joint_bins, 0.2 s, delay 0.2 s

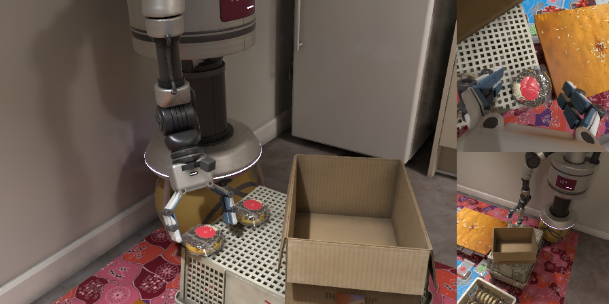R joints 61 113 69 148 31 -2, 304 -351 372, 44 -22 -87, -45 -89 0, 116. Torso joints 13. Camera 839 -928 964, -55 70 -45, 80 60 -4

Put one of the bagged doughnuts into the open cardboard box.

128 131 124 127 127 130 189 128
